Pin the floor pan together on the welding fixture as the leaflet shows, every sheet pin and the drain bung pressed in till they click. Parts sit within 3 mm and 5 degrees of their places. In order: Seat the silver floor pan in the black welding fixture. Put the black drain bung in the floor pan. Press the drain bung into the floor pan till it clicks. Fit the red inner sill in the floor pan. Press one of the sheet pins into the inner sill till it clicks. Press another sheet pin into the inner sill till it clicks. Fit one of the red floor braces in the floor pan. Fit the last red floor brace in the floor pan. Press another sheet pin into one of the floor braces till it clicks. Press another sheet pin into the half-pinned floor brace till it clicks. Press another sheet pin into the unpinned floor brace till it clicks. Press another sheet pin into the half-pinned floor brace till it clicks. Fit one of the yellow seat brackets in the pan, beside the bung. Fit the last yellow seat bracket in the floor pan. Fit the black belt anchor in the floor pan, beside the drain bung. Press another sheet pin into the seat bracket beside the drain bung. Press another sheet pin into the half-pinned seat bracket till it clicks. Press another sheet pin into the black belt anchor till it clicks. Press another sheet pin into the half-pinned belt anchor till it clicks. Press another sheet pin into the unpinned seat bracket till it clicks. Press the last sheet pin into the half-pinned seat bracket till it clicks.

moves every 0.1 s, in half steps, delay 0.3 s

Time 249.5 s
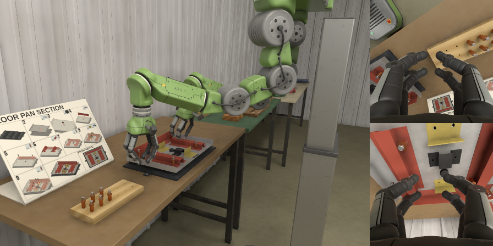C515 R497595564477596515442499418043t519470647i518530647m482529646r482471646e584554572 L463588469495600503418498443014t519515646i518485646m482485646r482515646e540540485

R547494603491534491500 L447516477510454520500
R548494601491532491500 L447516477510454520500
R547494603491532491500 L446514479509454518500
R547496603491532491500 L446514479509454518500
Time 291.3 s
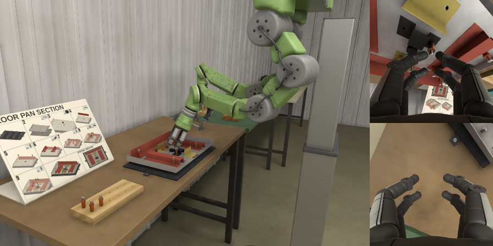C515 R524592628500600500403500474043t519470647i518530647m482529646r482471646e590550593 L487601544458591499504500400012t518514647i518486646m482486646r482514646e570547492

L418498435
L420498430
L424498427
L428498422
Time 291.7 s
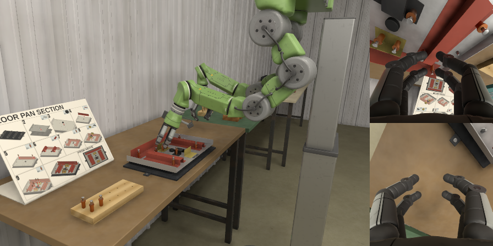C515 R525592628500600500403500474043t519470647i518530647m482529646r482471646e590550593 L474598535459591499503500400015t518515647i518485646m482485646r482516646e566547494

L432498418499502502500
L438498416
L441500413
L445498409
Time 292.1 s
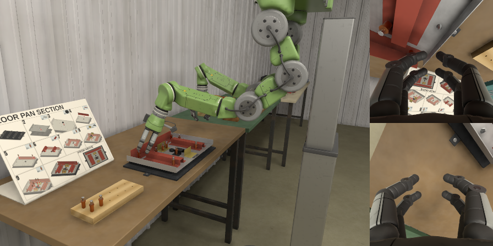C515 R524592628500600500403500474043t519470647i518530647m482529646r482471646e590550593 L456598516459591500502501400015t518515647i518485646m482485646r482516646e556548496

L452500405
L459498404
L464498402499502502500
L469498400
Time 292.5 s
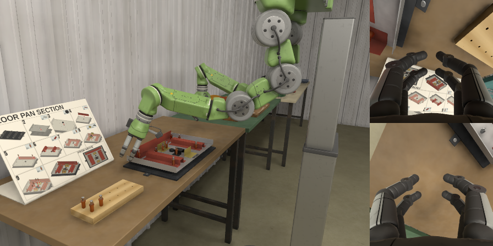C515 R524592628500600500403500474043t519470647i518530647m482529646r482471646e590551593 L444598496458591500502501400015t518515647i518485646m482485646r482516646e547547493

L475498396
L480498396
L486498397
L491498396497502501500
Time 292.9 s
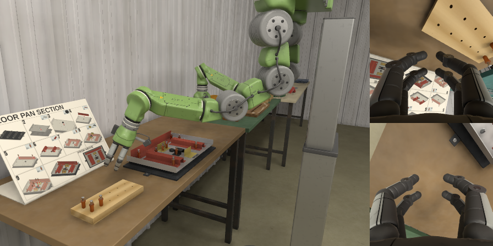C515 R524592627500600500403500474043t519470647i518530647m482529646r482471646e590551593 L437598474458591501500501400015t518515647i518485646m482485646r482516646e539545487

L495498396
L500504410
L502514433
L502516461
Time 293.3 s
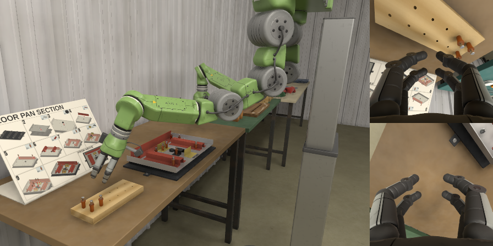C515 R524592627500600500403500474043t519470647i518530647m482529646r482471646e590551593 L434598455458591501499500400015t518515647i518485646m482485646r482516646e534544481

L502506486
hold
hold
L501498503500500500500
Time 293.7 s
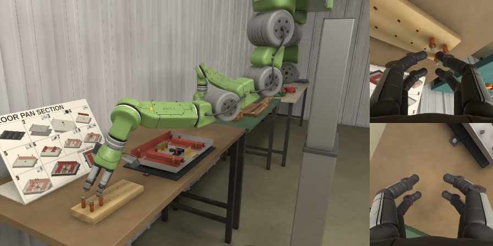C515 R524592627500600500403500474043t519470647i518530647m482529646r482471646e590551593 L434601442458591501499500400015t518515647i518485646m482485646r482516646e531542474

L502498501
hold
hold
hold
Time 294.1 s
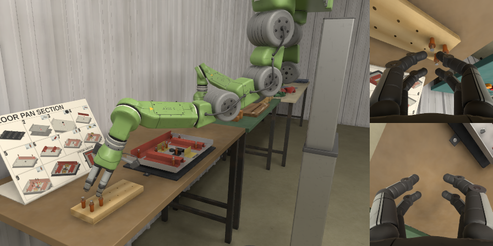C515 R524592627500600500403500474043t519470647i518530647m482529646r482471646e590550593 L434601442458591500499500400015t518515647i518485646m482485646r482516646e530542474

L503496503
hold
hold
hold
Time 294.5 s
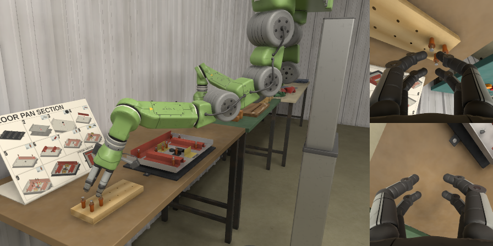C515 R524592627500600500403500474043t519470647i518530647m482529646r482471646e590550593 L434601442458591500499500400015t518515647i518485646m482485646r482516646e531542474

L502506501
L501516498
L501518498
L503516499t500499500i500501500m500501500r500498500
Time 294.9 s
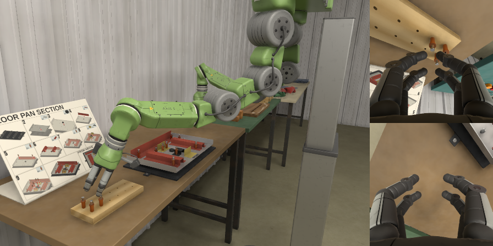C515 R524592627500600500403500474043t519470647i518530647m482529646r482471646e590550593 L434602442458591500499500400015t518515647i518485646m482485646r482516646e531542474

L504510502t500496499i500505499m500505499r500495499
L504506502t500499500i500501500m500501500r500498500
hold
hold
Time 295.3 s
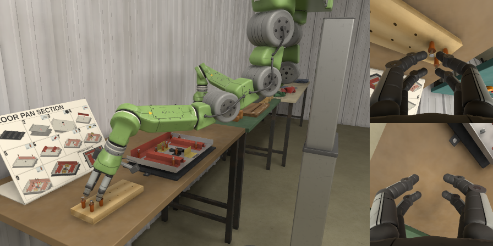C515 R524592627500600500403500474043t519470647i518530647m482529646r482471646e590550593 L434606442458591500499500400012t518514647i518486646m482486646r482514646e530543474

Lt500497500i500502500m500502500r500498500
Lt500495500i500504500m500504500r500496500
Lt500495500
Lt500500499i500499500m500504500r500496500
